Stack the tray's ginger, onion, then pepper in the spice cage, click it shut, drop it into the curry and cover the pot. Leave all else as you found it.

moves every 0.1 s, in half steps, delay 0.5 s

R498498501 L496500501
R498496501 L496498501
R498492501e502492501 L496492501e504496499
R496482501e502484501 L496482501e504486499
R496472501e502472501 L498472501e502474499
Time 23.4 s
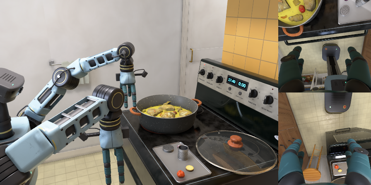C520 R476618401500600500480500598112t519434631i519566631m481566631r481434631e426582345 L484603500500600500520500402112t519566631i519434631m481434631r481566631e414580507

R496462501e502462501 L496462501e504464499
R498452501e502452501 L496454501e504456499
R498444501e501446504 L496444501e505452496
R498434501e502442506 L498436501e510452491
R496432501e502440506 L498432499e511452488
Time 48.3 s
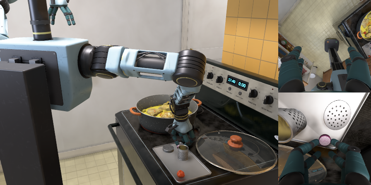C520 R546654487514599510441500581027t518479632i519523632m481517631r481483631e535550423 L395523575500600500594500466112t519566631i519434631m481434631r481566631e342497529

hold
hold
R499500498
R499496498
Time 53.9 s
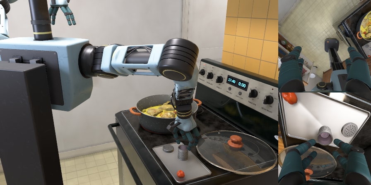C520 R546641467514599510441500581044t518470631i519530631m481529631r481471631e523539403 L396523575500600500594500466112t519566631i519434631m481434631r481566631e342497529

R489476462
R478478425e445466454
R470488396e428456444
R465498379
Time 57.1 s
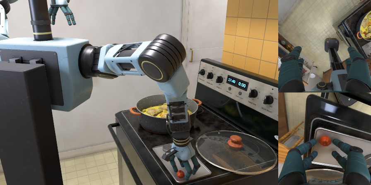C520 R538652437514599510441500581030t518477632i519524631m481523632r481477632e511535393 L396523575500600500594500466112t519566631i519434631m481434631r481566631e343497529

hold
R498496499
R498492499
R498482499
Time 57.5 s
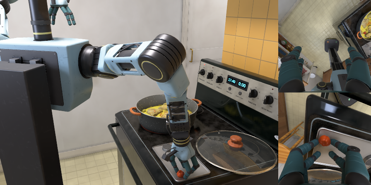C520 R538652437514599510441500581026t518479631i519521631m481516630r481484630e511535393 L396523575500600500594500466112t519566631i519434631m481434631r481566631e342497529

R498472499
R498450499
R499430502500498500500
R502416522500484500500
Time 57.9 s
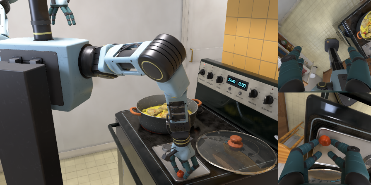C520 R538652437514599510441500581026t518479631i519521631m481516630r481484630e511535393 L396523575500600500594500466112t519566631i519434631m481434631r481566631e342497529

R506418548500466500500
R512440584502448499500
R516468612502436499500
R519488624502432499500i500494498
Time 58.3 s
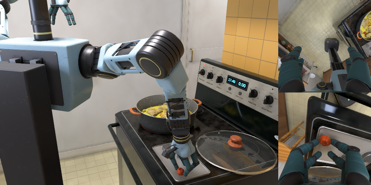C520 R538647437514599510441500581026t518479631i519521631m481516630r481484630e508529393 L396523575500600500594500466112t519566631i519434631m481434631r481566631e343497529

R518496620500434500500t500505499i500493498m500499500r500501500
R515498602502444499500
R510498578502456499500t500504499i500494498
R504498549502474499500t500503499i500495498m500501500r500499500
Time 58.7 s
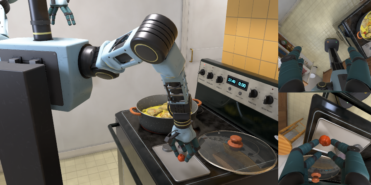C520 R540635448511599513424500565026t518479631i519521631m481516630r481484630e509524396 L396523575500600500594500466112t519566631i519434631m481434631r481566631e342497529

hold
Ri500495499
hold
hold
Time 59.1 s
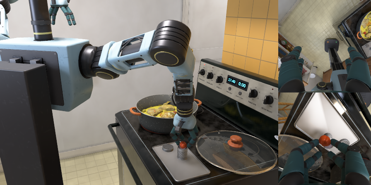C520 R543635464507599515408500539025t518479631i519521631m481515630r481485630e520530403 L396523576500600500594500466112t519566631i519434631m481434631r481566631e342497529

R497512505
R495526510
R495532510
R495530506
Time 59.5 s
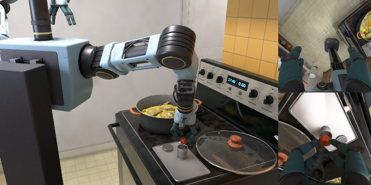C520 R543634469505599516405500532026t518479631i519521631m481516630r481484630e521531404 L396523575500600500594500466112t519566631i519434631m481434631r481566631e342497529

R496520501
hold
hold
hold
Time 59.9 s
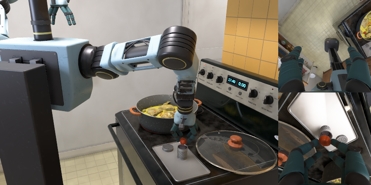C520 R543637470505599516405500532026t518479631i519521631m481516630r481484630e523533406 L396523575500600500594500466112t519566631i519434631m481434631r481566631e342497529

Rt500502500i500496499
R498498499500498500500t500501500i500499500
Rt500499500i500501500m500501500r500499500
Rt500497500i500503500m500504500r500496500
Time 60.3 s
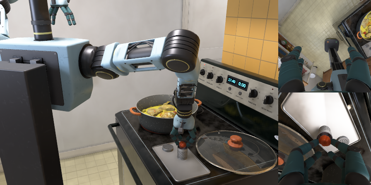C520 R543640471505599516405500532026t518479631i519521631m481516630r481484630e525534408 L396523575500600500594500466112t519566631i519434631m481434631r481566631e342497529

Rt500495500i500505500m500506500r500494500
Rt500487500i500513500m500515501r500485501
Rt500490500i500510500m500514501r500486501
Rm500511501r500489501
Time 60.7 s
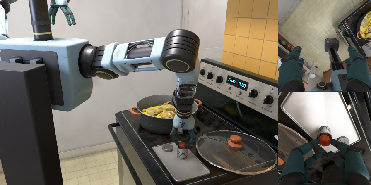C520 R543640471505599516405500531027t518479631i519522631m481516630r481484630e525534408 L396523575500600500594500466112t519566631i519434631m481434631r481566631e342497529

hold
hold
Rm500502500r500498500
hold
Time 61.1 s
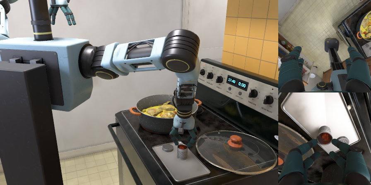C520 R543640470505599516405500531043t518470631i519529631m481525630r481475630e525534408 L396523575500600500594500466112t519566631i519434631m481434631r481566631e342497529

hold
R488492508498490499500
R476486517494478500500
R461486530489460499500
